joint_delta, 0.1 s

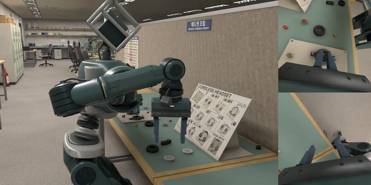R joints 84 138 -64 128 -72 105 -76, 118 -500 226, 0 0 -100, -94 35 1, 66. L joints 74 100 -100 110 -46 65 -101, 286 359 56, 1 -71 -70, -100 -1 0, 13. Torso joints 329. Base. Camera -191 -1155 517, 30 93 -21, 95 -31 0

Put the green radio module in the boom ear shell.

L496496497499499494496495 B500500500
